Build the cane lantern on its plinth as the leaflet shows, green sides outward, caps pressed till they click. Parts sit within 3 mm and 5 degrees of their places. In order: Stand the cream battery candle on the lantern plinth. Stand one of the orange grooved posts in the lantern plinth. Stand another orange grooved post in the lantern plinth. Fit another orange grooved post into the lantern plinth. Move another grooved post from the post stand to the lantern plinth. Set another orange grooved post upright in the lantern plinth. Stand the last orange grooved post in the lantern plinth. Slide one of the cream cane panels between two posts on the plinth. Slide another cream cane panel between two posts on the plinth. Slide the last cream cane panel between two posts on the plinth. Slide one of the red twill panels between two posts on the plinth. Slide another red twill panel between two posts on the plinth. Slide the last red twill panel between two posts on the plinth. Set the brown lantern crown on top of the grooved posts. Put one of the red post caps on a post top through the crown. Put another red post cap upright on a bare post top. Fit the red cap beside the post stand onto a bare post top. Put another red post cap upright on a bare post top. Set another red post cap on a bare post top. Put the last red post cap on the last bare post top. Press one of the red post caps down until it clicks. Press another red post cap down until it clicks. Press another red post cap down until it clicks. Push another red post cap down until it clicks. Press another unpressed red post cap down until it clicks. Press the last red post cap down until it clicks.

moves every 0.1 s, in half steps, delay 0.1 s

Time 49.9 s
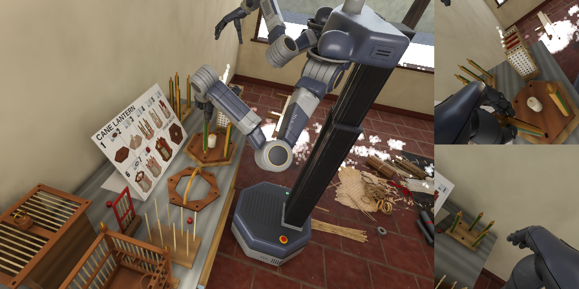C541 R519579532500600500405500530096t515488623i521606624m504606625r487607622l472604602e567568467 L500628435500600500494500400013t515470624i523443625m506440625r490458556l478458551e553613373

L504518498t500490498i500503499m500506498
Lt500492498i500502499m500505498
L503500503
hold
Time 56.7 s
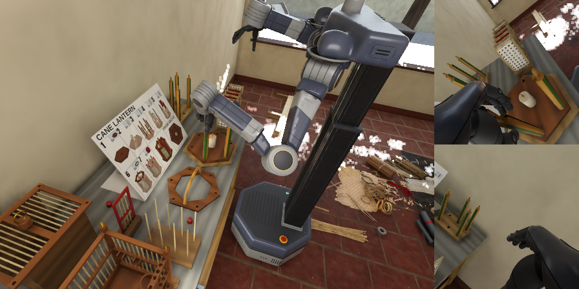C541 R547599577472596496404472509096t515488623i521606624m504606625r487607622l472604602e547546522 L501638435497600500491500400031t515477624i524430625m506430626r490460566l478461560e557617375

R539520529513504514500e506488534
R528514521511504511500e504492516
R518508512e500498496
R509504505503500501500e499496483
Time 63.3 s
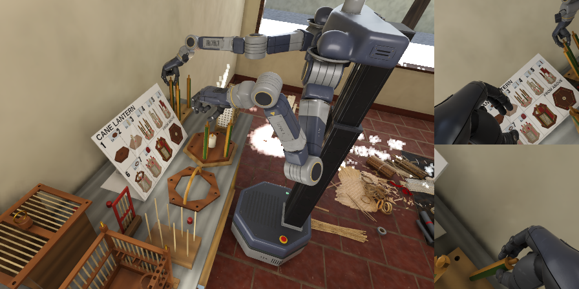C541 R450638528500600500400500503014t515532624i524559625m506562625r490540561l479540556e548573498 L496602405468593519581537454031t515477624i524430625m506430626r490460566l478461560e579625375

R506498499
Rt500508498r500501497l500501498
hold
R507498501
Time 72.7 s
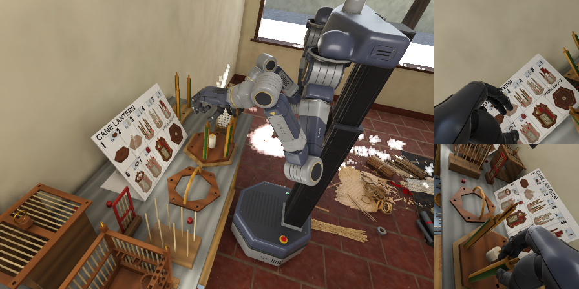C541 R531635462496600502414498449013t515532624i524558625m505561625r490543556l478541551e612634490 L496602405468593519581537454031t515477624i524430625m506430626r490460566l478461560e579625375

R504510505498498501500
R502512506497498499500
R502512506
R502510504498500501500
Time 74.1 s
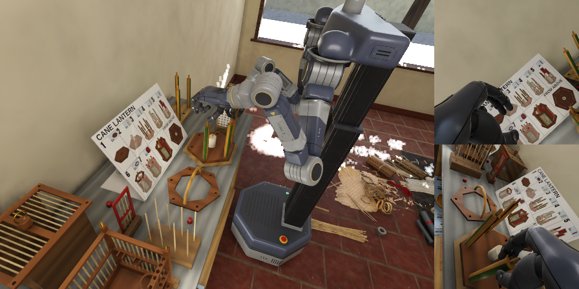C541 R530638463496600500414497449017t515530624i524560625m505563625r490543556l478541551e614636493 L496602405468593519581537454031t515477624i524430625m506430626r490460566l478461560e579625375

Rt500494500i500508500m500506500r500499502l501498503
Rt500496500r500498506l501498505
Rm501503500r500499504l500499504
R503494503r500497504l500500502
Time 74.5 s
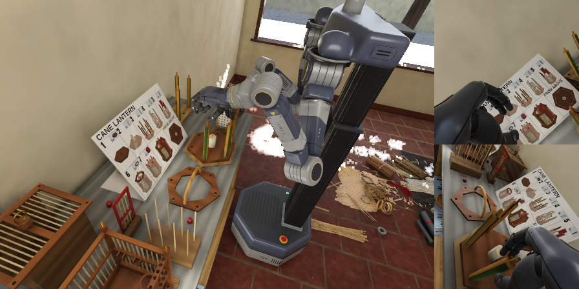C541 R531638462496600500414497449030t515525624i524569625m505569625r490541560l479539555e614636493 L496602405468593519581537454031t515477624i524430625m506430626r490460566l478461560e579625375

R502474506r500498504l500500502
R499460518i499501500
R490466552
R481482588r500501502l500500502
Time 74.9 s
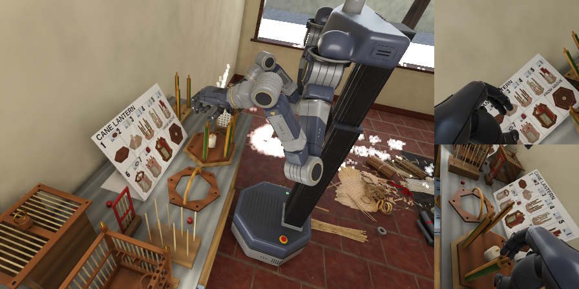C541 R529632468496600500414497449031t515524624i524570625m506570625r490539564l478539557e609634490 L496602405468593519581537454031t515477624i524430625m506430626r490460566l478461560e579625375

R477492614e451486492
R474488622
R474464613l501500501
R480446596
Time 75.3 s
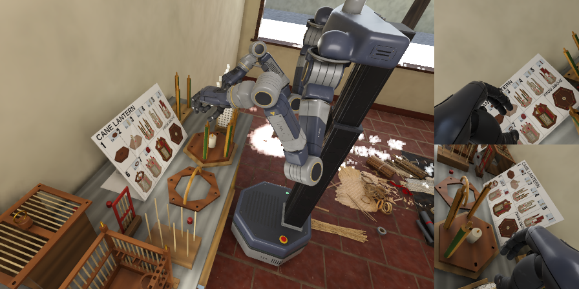C541 R523627492496600500414497449031t515524624i523570625m506570625r490540566l478539559e597631489 L496602406468593519581537454031t515477624i524430625m506430626r490460566l478461560e579625375

R489444566
R494452542
R494456533e442454486
R493454535e442420444
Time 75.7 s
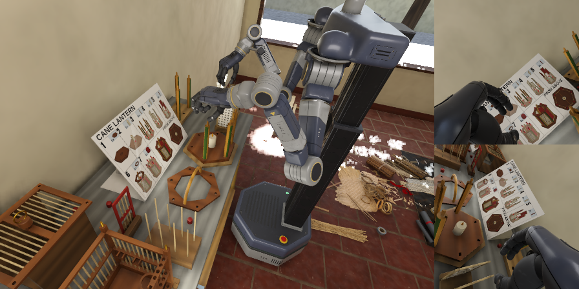C541 R520616503496600500414497449031t515524624i523570625m506570625r490540566l479539559e582622487 L496602405468593519581537454031t515477624i524430625m506430626r490460566l478461560e579625375

R494448537e441376412
R495440539e440352421
R498446536e453376455
R499460529e468418485
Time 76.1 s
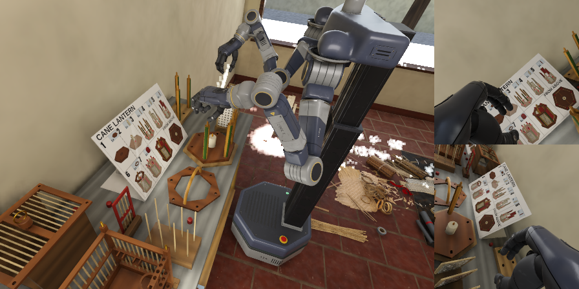C541 R518604511496600499414496449031t515524624i523570625m506570625r490540566l479539559e569595473 L496602405468593520581537454031t515477624i524430625m506430626r490460566l478461560e579625375

R500476520e484456494
hold
hold
hold
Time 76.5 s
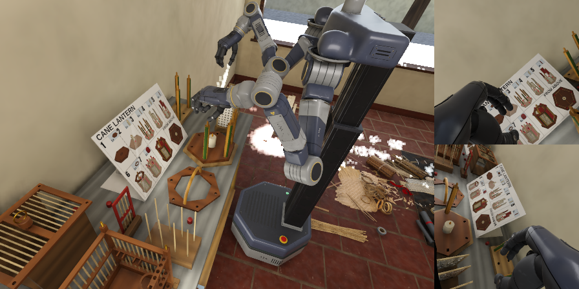C541 R518601514496600500414497449031t515524624i523570625m506570625r490540566l479539559e567589472 L496602406468593519581537454031t515477624i524430625m506430626r490460566l478461560e579625375

hold
R503500507
R503500523498504501500e492492506
R505496548497508503500e479480513 L503500503
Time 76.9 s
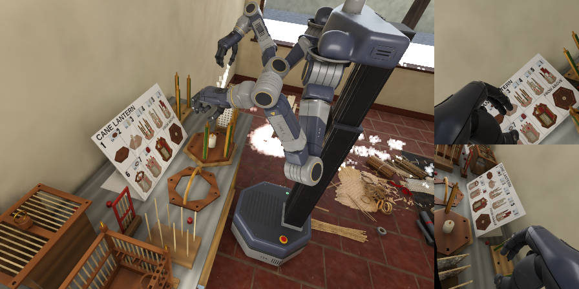C541 R518601515496600500414497450031t515524624i523570625m506570625r490540566l479539559e566588473 L496602405468593519581537454031t515477624i524430625m506430626r490460566l478461560e579625375

R510494574496514506500e468470527
R516494600493520509500e457456538
R527494619495526513500e454446546
R540498629495528513500e451440560
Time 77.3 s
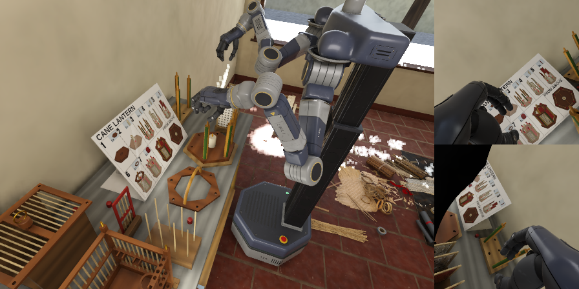C541 R520599535489599497408488463031t515524624i523570625m506570625r490540566l479539559e556579482 L496602406468593519581537454031t515477624i524430625m506430626r490460566l478461560e579625375

R554500631495530513500e454432576
R566502629495532515500e459430583
R573506617497532514500e473430585
R580510601497530514500e484430585
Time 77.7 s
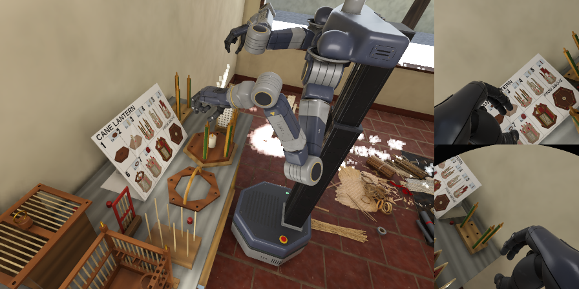C541 R530600560478598496404478483031t515524624i523570625m506570625r490540566l479539559e548567498 L496602406468593519581537454031t515477624i524430625m506430626r490460566l478461560e579625375

R579508584499526513500e495430580
R573508569501522513500e502438571
R564508553500520511500e510444559
R553506538501516508500e513454540
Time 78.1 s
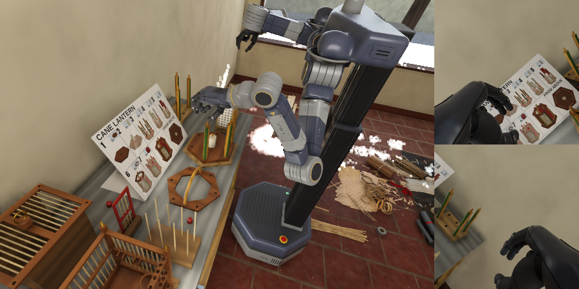C541 R547601578466594501406466503031t515524624i523570625m506570625r490540566l479539559e547549525 L496602406468593519581537454031t515477624i524430625m506430626r490460566l478461560e579625375

R541504526502512506500e511466521
R527502517502508504500e506480504
R514502507e505488491
R508502503
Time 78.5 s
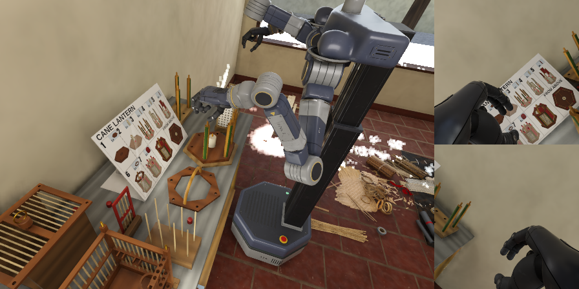C541 R552601582464593504407463509031t515524624i523570625m506570625r490540566l479539559e549543532 L496602405468593519581537454031t515477624i524430625m506430626r490460566l478461560e579625375

hold
hold
R482506493t500499500i500501500m500501500
R456510484499498498500
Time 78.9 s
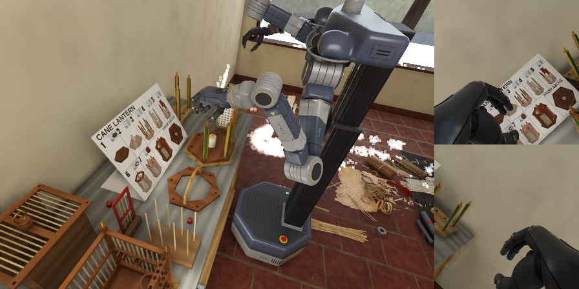C541 R551602581464593504407463509031t515524624i523570625m506570625r490540566l479539559e548543530 L496602406468593519581537454031t515477624i524430625m506430626r490460566l478461560e579625375

R433514474498496496500
R415516469499494494500e501500391
R404520463501492491500e509500388
R396520459500492489500e515506396
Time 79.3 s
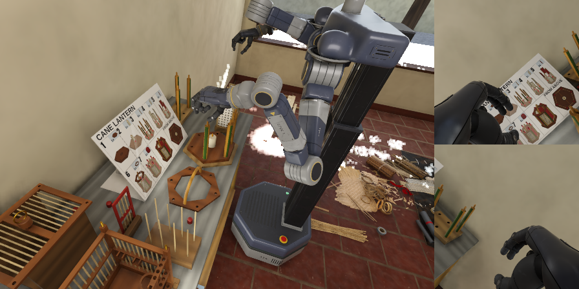C541 R533605574469595502405469505033t515523624i523571625m506571625r490540566l479539559e548543511 L496602405468593519581537454031t515477624i524430625m506430626r490460566l478461560e579625375

R391520459499490487500e514514411
R390518460501488487500e512520432
R390520460500486485500e509522449
R390520460501486482500e504528464
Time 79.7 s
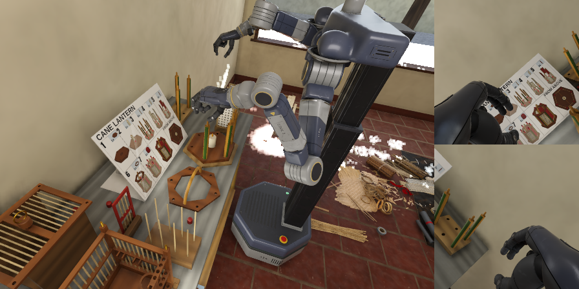C541 R508610564479598499402479496033t515523624i523571625m506571625r490540566l479539559e551546498 L496602405468593519581537454031t515477624i524430625m506430626r490460566l478461560e579625375

R390520460502486484500e498530481
R391520457502486484500e494530496
R391520459503488486500e491532508
R392520461503490488500
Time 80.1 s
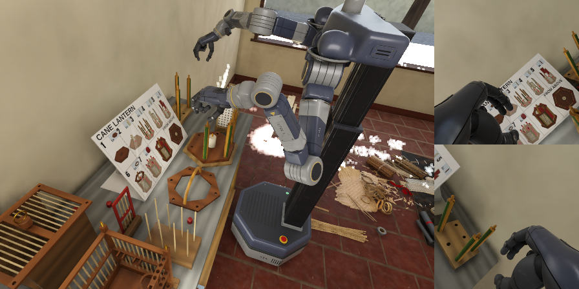C541 R484614555492600498401492485033t515523624i523571625m506571625r490540566l479539559e550552497 L496602405468593519581537454031t515477624i524430625m506430626r490460566l478461560e579625375

R394520460502492490500
R397520463501492493500
R413520470502494495500
R436520477501498497500
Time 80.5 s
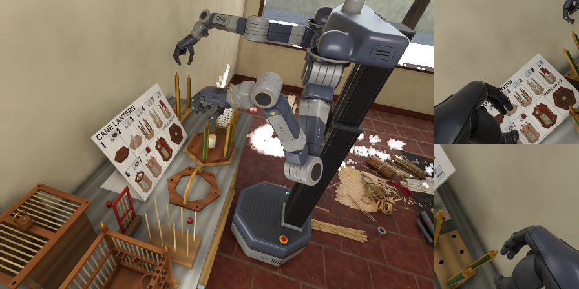C541 R461618546500600500402500479033t515523624i523571625m506571625r490540566l479539559e546560506 L496602405468593519581537454031t515477624i524430625m506430626r490460566l478461560e579625375

R467524488500500500500
R490526498
R503516501
hold
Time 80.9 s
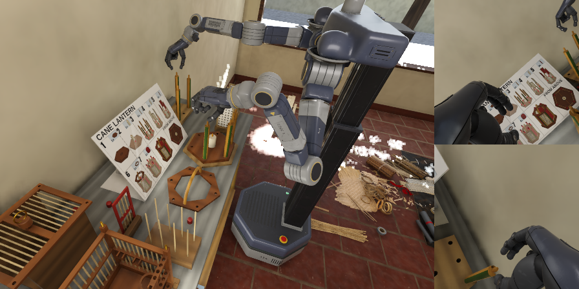C541 R456623544500600500402500479033t515523624i523571625m506571625r490540566l479539559e545564509 L496602405468593519581537454031t515477624i524430625m506430626r490460566l478461560e579625375

hold
R506500504
hold
R506512504e497508519
R507534501e496516517
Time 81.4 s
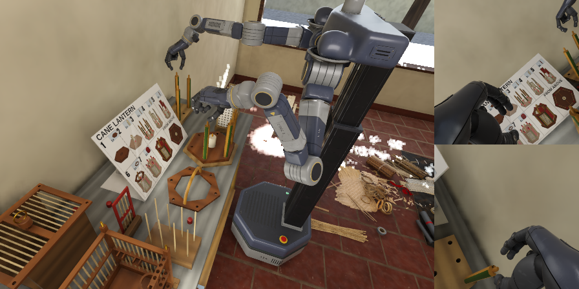C541 R456623544500600500402500479033t515523624i523571625m506571625r490540566l479539559e545564509 L496602405468593519581537454031t515477624i524430625m506430626r490460566l478461560e579625375

R507550501t500505500i500495500m500495500
R505556502
R508550503i500495500m500495500
R507536501t500504500i500495500m500495500
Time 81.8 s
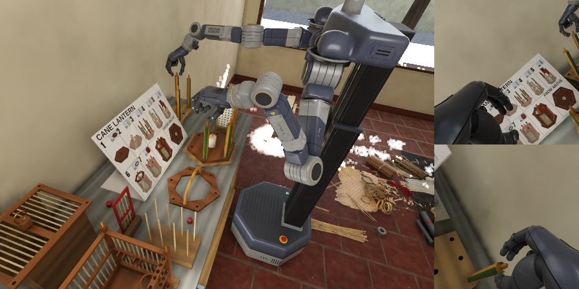C541 R455632544500600500402500479026t515527624i523567625m506567625r490540566l479539559e545568511 L496602405468593519581537454031t515477624i524430625m506430626r490460566l478461560e579625375

R506520499i500495500m500495500
Rt500504500i500495500m500495500
Rt500504500i500495500m500495500
Rt500499500i500495500m500500499
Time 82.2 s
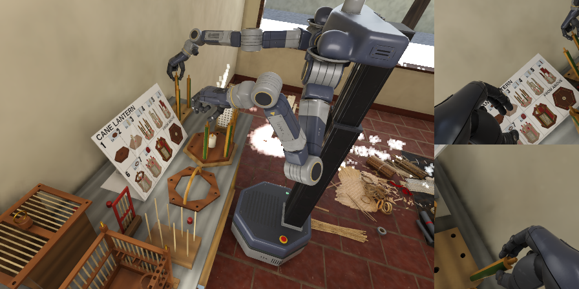C541 R456638544500600500402500479017t515530624i523562626m506562625r490540566l479539559e545571511 L496602405468593519581537454031t515477624i524430625m506430626r490460566l478461560e579625375

R507500501t500503499i500499499m500498499
Rt501509498i500498499m500497499r500500498l500500499
Rt501512497i499498499m500495499r500500497l500500497
Rt501508498i499497499m500496499
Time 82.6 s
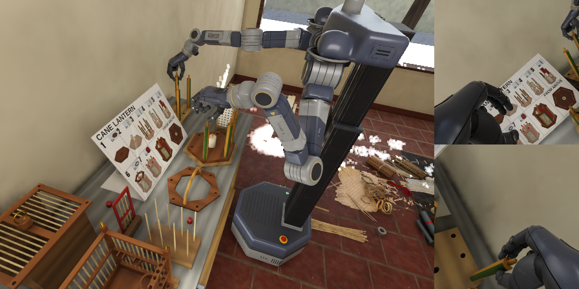C541 R456638544500600500402500479015t515530624i524560625m506560625r490540566l479539559e545571511 L496602405468593519581537454031t515477624i524430625m506430626r490460566l478461560e579625375

Rt501508498i499495499m499495498r500500497l501500497
Rr500500497
R507496501r500500497l501501498
R507482501t501509498i499495498m500495498r500500497l500500498
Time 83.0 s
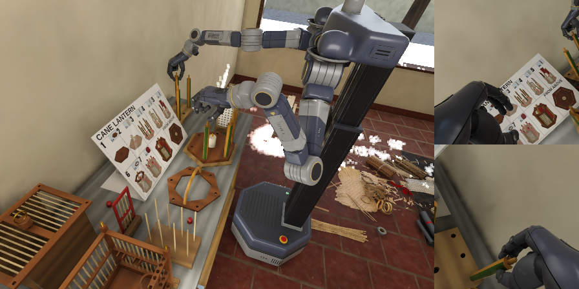C541 R456638544500600500402500479014t515531624i524560626m506560625r490540562l479539556e545571511 L496602405468593519581537454031t515477624i524430625m506430626r490460566l478461560e579625375

R505466502500498500500l500500498
R505452502500496500500t501510497r500501497l500500498
R510444498500494500500l500501498
R528442475500484500500e504466483
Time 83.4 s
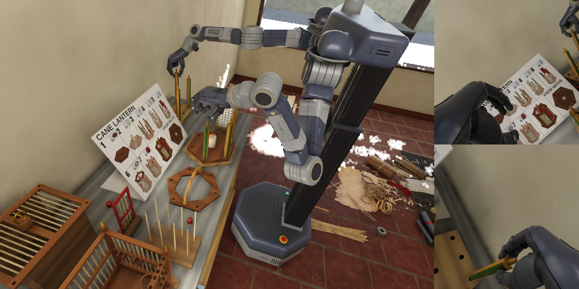C541 R456630544500600500403500477014t515531624i524560625m506560625r490541558l479540553e545567510 L496602405468593519581537454031t515477624i524430625m506430626r490460566l478461560e579625375

R551448450500470500500r499501499l500501499
R570468429500456500500t501511497l500501499
R582490417500446500500i499494498m500494497r500501499
R580504418500440500500r500501499e514492457
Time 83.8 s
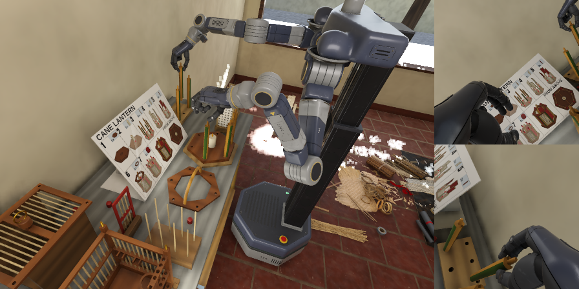C541 R467621532500600500412500453014t515531624i524560625m506560625r490542557l478541551e549559497 L496602405468593519581537454031t515477624i524430625m506430626r490460566l478461560e579625375

R573506426499438498500e511492474
R567508432499436498500e506498484
R565508438499436498500
R565508438499436498500
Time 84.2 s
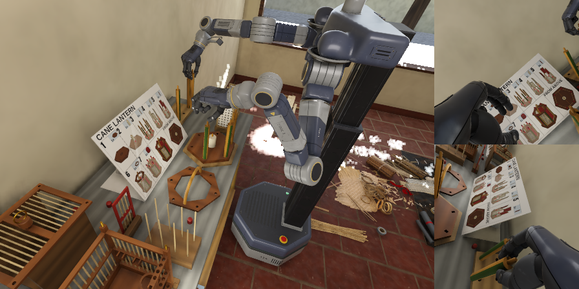C541 R482622516499600500442500419013t515531624i524560625m506559625r490542556l478542551e552556490 L496602406468593519581537454031t515477624i524430625m506430626r490460566l478461560e579625375

R565508433499436498500
R572510428499436498500e515510470
R577510421500438500500e523508458
R581508415500444500500e530510448
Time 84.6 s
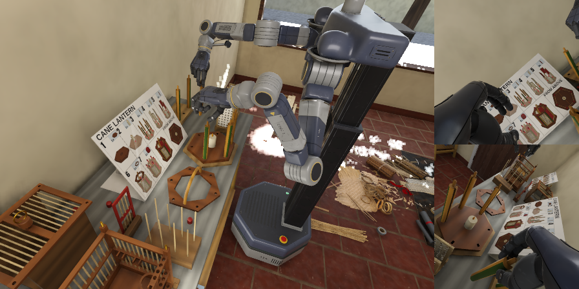C541 R494624502500600500480500402013t515531624i524560625m506559625r490542556l478542551e555557484 L496602405468593519581537454031t515477624i524430625m506430626r490460566l478461560e579625375

R583510415499452498500e540512442
R575516425499464498500e541512448
R560520442499474498500e532514463
R536526467499486498500e514516483
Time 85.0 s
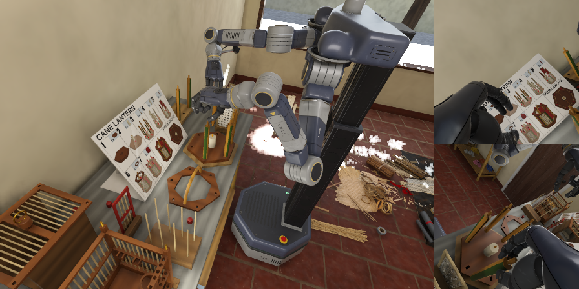C541 R510626484500600500516500401013t515531624i524560625m506559625r490542556l478542551e565558470 L496602405468593520581537454031t515477624i524430625m506430626r490460566l478461560e579625375

R515528489
R504520500
R503508503500500500500
hold
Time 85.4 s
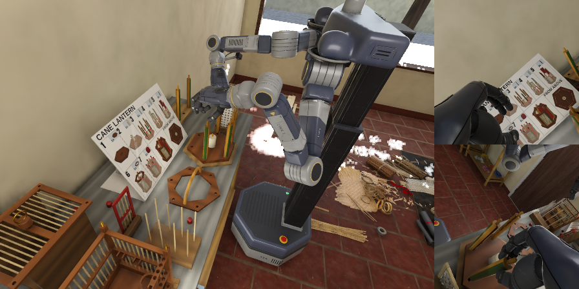C541 R514631480501600499522499402013t515531624i524560625m506559625r490542556l478542551e567560467 L496602406468593519581537454031t515477624i524430625m506430626r490460566l478461560e579625375

hold
hold
hold
R504502505
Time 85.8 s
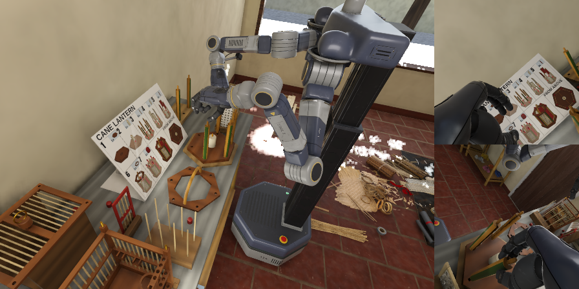C541 R514631480501600500522500402013t515531624i524560625m506559625r490542556l478542551e567560467 L496602405468593519581537454031t515477624i524430625m506430626r490460566l478461560e579625375

R504506505
R504510505
R503510503
R505510502
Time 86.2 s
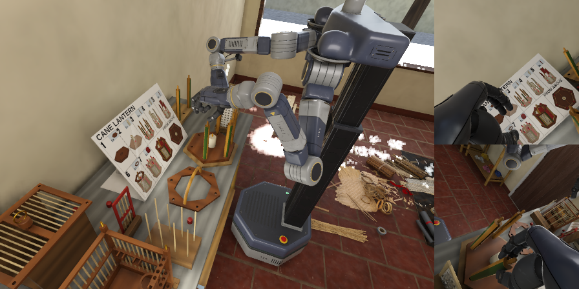C541 R514633480501600500522499402013t515531624i524560625m506559625r490542556l478542551e567562467 L496602405468593519581537454031t515477624i524430625m506430626r490460566l478461560e579625375

R505510502
R503512503
R503512501
R502512499
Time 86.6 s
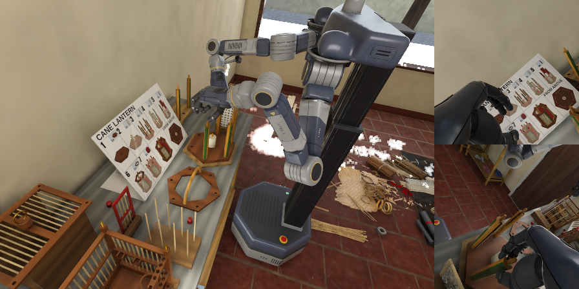C541 R514635480501600500522499402013t515531624i524560625m506559625r490542556l478542551e567563467 L496602405468593519581537454031t515477624i524430625m506430626r490460566l478461560e579625375

R502510499502502499500
R501510502
R503506501
R503504501
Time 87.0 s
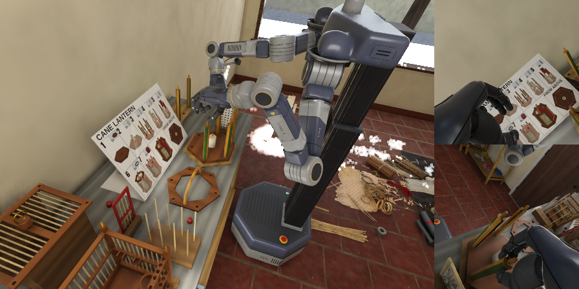C541 R514637480501600500521500402013t515531624i524560625m506559625r490542556l478542551e567564468 L496602405468593519581537454031t515477624i524430625m506430626r490460566l478461560e579625375

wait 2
R505502502t500510497i499495498m500495498r500501500
Rt500505499i500498499m500498499
Rt500499500i500501500m500501500r500499500
R503504503t500498500i500502500m500502500r500499500
Rt500497500i500503500m500503500
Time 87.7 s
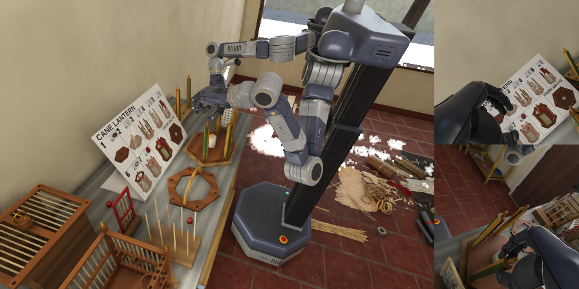C541 R514637480501600500521500402015t515531624i524560625m506560625r490543556l478542551e567565468 L496602405468593519581537454031t515477624i524430625m506430626r490460566l478461560e579625375

Rt500496500i500504500m500504500
Rt500494500i500508500m500508500r500499502l500499501
Rt500496500r500499506l501498505
Rr500499506l500499504
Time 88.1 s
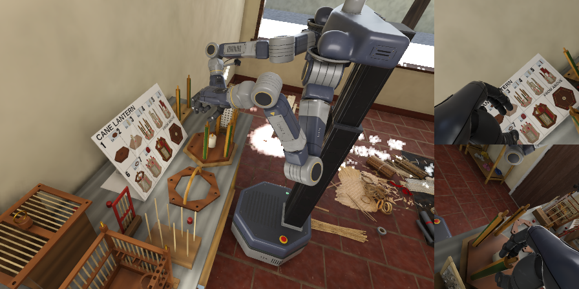C541 R514638480501600500521500402028t515525624i524567625m506567625r490541557l478541552e566565468 L496602405468593519581537454031t515477624i524430625m506430626r490460566l478461560e579625375

R504496500r500499503l500499503
R504480500r500500502l500500502
R503464503r500500502e494480507
R503452503r500501503l500500502e496472506
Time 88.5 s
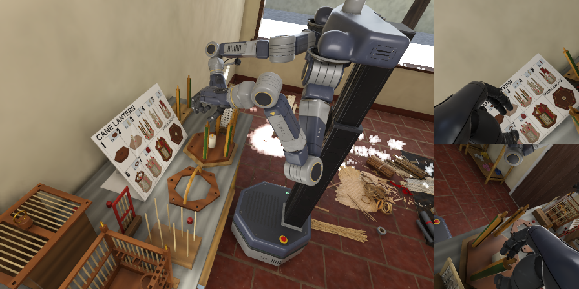C541 R514636480501600500521500402031t515524624i524570625m506570625r490540562l478540556e567564467 L496602405468593519581537454031t515477624i524430625m506430626r490460566l478461560e579625375

R503446503r500500502e493472509
R504444500499500498500r500500502l500500502
R503446503e496490506
R503456503l501500501e495502504
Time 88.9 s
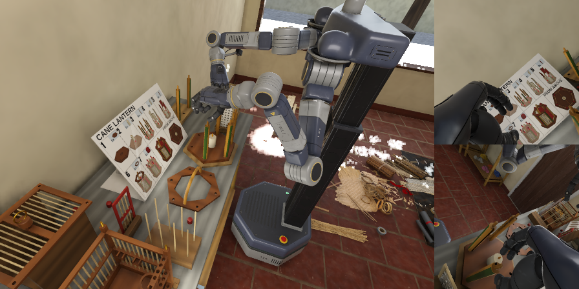C541 R514623480502600500521500402031t515524624i524570625m506570625r490541565l478540558e568556467 L496602405468593519581537454031t515477624i524430625m506430626r490460566l478461560e579625375

R505472502e493506505
R505486502l501499501e493508505
hold
hold
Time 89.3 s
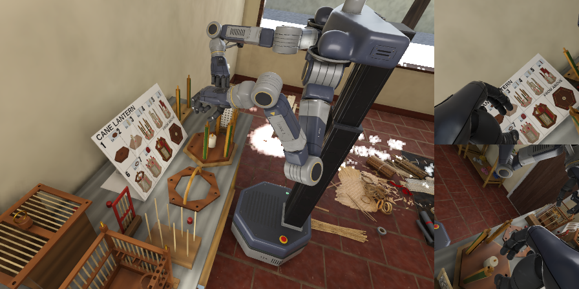C541 R514618480502600500521500402031t515524624i524570625m506570625r490541566l479539559e568557467 L496602405468593519581537454031t515477624i524430625m506430626r490460566l478461560e579625375

hold
hold
R502500510500504500500
R496496532498514501500
R491490565494526502500
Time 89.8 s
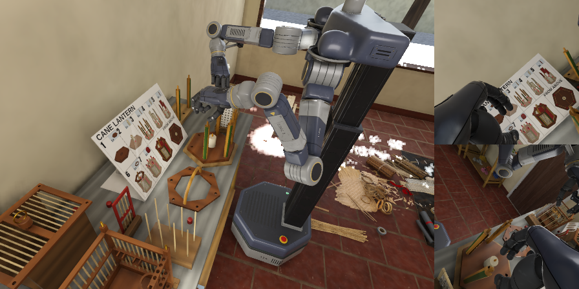C541 R514618481502600500520500402031t515524624i524570625m506570625r490541566l479539560e568557467 L496602405468593519581537454031t515477624i524430625m506430626r490460566l478461560e579625375

R489486596493540503500
R493484627491552504500e453488559
R502480649487564505500e450484571
R517478667486572508500e450484582
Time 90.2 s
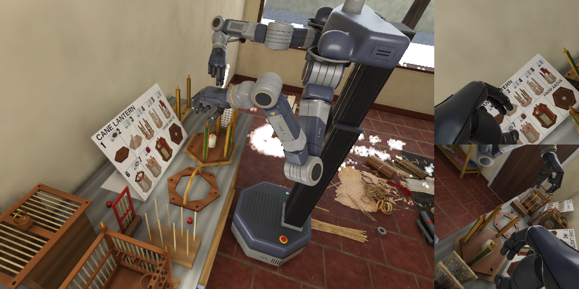C541 R511614504498600493485493401031t515524624i524570625m506570625r490541566l479539560e558554479 L496602405468593519581537454031t515477624i524430625m506430626r490460566l478461560e579625375

R534476677489578509500e454486587
R554474679487582510500e460484595
R574476673488584512500e468484598
R588478660490584513500e478484592
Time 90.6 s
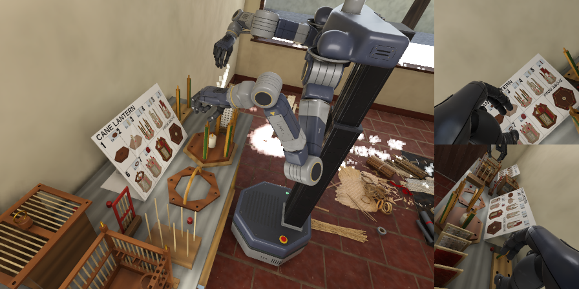C541 R517609537487598488438482423031t515524624i524570625m506570625r490541566l479539560e551551495 L496602406468593519581537454031t515477624i524430625m506430626r490460566l478461560e579625375

R599478641493580514500e488482585
R603480619495574513500e496484578
R600484597494566511500e500486565
R590488573496556510500e503488549
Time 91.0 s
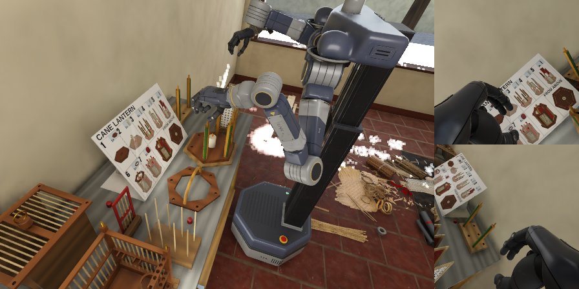C541 R538604571469595495407469480031t515524624i524570625m506570625r490541566l479539560e547546523 L496602406468593519581537454031t515477624i524430625m506430626r490460566l478461560e579625375

R574492551499542507500e504490531
R553496534500530504500
R530498520501516502500
R512502508500506500500
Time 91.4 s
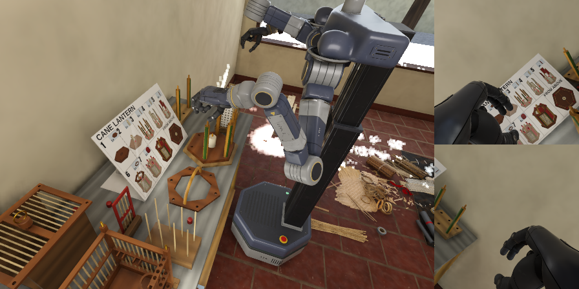C541 R552601581463593504407463508031t515524624i524570625m506570625r490541566l479539560e548544532 L496602405468593519581537454031t515477624i524430625m506430626r490460566l478461560e579625375

hold
hold
hold
R485506491499502498500t500499500i500501500m500501500
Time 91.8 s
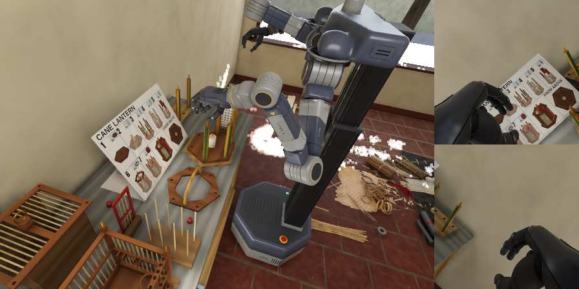C541 R552601582463593504407463509031t515524624i524570625m506570625r490541566l479539560e548545532 L496602405468593519581537454031t515477624i524430625m506430626r490460566l478461560e579625375

R462512477498506496500
R439516463498514494500
R420518454499520492500e518494332
R408520448498528490500e536522309
